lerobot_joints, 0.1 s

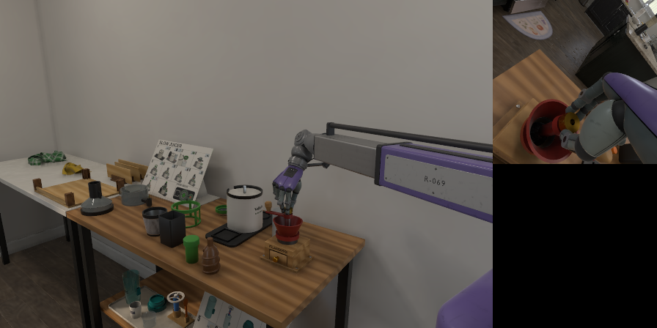R joints 13 88 251 34 -103 -120, 733 -57 184, 9 2 -100, -32 95 -1, 21, tips 15 29 121, 23 65 123, 7 64 122, -8 29 71, -16 30 61. Torso joints 693. Base. Camera -45 641 596, 80 -55 -25, -57 -82 -1
{"j1.pos": 12.8, "j2.pos": 88.0, "j3.pos": 251.4, "j4.pos": 33.8, "j5.pos": -102.6, "j6.pos": -120.2, "grip.pos": 22, "thumb_x.pos": 15.3, "thumb_y.pos": 28.7, "thumb_z.pos": 121.4, "index_x.pos": 23.4, "index_y.pos": 65.0, "index_z.pos": 122.9, "middle_x.pos": 6.7, "middle_y.pos": 63.6, "middle_z.pos": 122.4, "ring_x.pos": -8.4, "ring_y.pos": 29.4, "ring_z.pos": 71.2, "little_x.pos": -16.3, "little_y.pos": 30.4, "little_z.pos": 61.2, "t1.pos": 692.9, "forward.pos": 0.0, "left.pos": 0.0, "turn_left.pos": 0.0}

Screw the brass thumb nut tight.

{"j1.pos": 14.2, "j2.pos": 87.7, "j3.pos": 203.0, "j4.pos": 37.5, "j5.pos": -87.6, "j6.pos": -100.7, "grip.pos": 6, "thumb_x.pos": 16.3, "thumb_y.pos": 45.7, "thumb_z.pos": 116.4, "index_x.pos": 22.4, "index_y.pos": 57.0, "index_z.pos": 120.9, "middle_x.pos": 5.7, "middle_y.pos": 54.6, "middle_z.pos": 119.4, "ring_x.pos": -8.4, "ring_y.pos": 28.4, "ring_z.pos": 67.2, "little_x.pos": -15.6, "little_y.pos": 31.0, "little_z.pos": 58.5, "t1.pos": 693.0, "forward.pos": -0.1, "left.pos": 0.0, "turn_left.pos": 0.0}
